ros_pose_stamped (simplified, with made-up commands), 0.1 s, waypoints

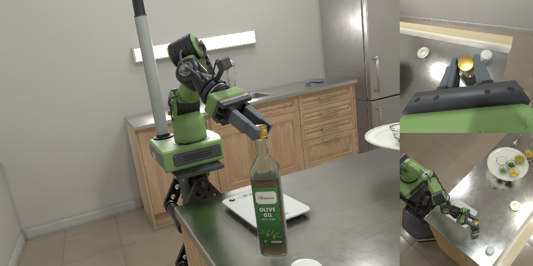R -7 -672 286, 34 -75 -57, -91 -41 0, 32. Camera -332 -1328 460, 28 94 -22, 94 -31 -16
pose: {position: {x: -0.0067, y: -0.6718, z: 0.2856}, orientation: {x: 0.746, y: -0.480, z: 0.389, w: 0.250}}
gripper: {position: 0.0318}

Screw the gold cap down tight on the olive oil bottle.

pose: {position: {x: -0.0062, y: -0.6712, z: 0.2847}, orientation: {x: 0.745, y: -0.482, z: 0.387, w: 0.251}}
gripper: {position: 0.0000}
